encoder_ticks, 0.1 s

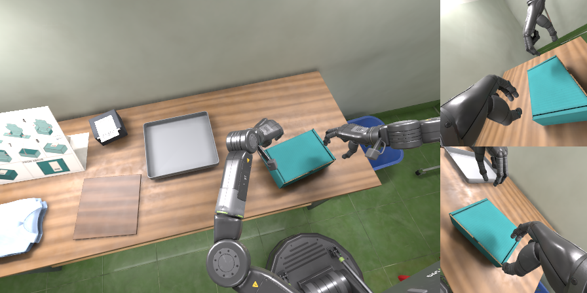R joints 122 37 -125 114 72 -45 72, 484 -98 159, -8 9 -99, 96 28 -5, 59, tips 15 10 125, 24 84 125, 7 84 125, -10 40 66, -21 39 59. L joints 86 37 -77 72 -65 55 131, 601 107 176, 11 -22 -97, -29 93 -24, 23, tips 15 -27 124, 23 -66 125, 6 -65 125, -10 -40 66, -21 -39 60. Torso joints 261. Base. Camera 317 406 910, 41 -15 -90, -39 -92 -3
3438,2473,631,3347,2866,1541,2868,59,15,10,125,24,84,125,7,84,125,-10,40,66,-21,39,59,3021,2468,1168,2869,1313,2678,3544,23,15,-27,124,23,-66,125,6,-65,125,-10,-40,66,-21,-39,60,261,0,0,2048

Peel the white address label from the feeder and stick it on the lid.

3438,2472,631,3347,2866,1540,2869,59,15,10,125,24,84,125,7,84,125,-10,40,66,-21,39,59,3021,2468,1168,2869,1314,2678,3543,23,16,-27,124,24,-65,125,6,-65,125,-10,-40,66,-21,-39,59,261,1,2,2047
